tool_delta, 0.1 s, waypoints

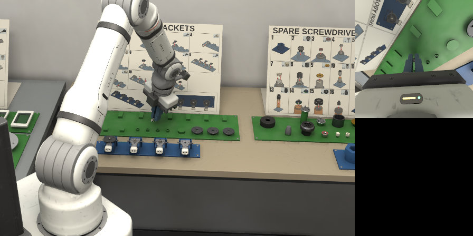R -47 990 1628, -15 95 27, 68 30 -67, 5. Base. Camera 1024, 1 52 85, 100 -2 0

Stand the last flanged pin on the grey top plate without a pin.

R500497499508507461495 B499500500
